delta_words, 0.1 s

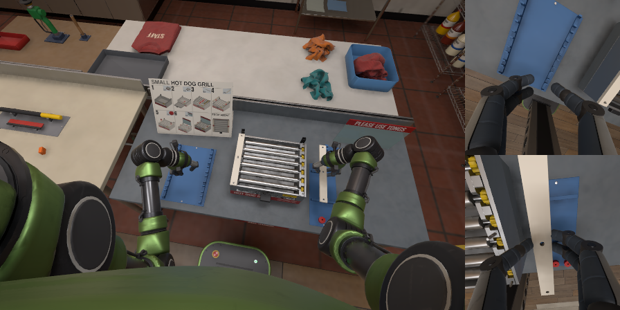R 400 859 371, 3 100 3, 99 -2 -17, 24, tips 0 -21 144, 12 20 146, -12 20 146. L -193 803 354, 2 99 14, 98 -5 18, 27, tips 0 22 146, 12 -21 147, -12 -21 147. Base. Camera 1016, 0 88 47, 100 0 0

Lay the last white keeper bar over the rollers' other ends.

R left 58 up 29 away 23 tipnear 2 close 15t500521491i500483493m500482493 L right 0 close 1t500500500i500500500m500500500 B500500500
